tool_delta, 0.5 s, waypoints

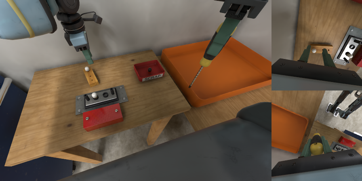R 182 139 228, 2 100 -2, -60 0 -80, 31. L -202 305 399, 4 100 3, 34 1 -94, 40. Base. Camera 399, 0 81 59, 100 0 0

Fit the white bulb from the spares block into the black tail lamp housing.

R500500500500500500469 L474490498499495506500 B500500500
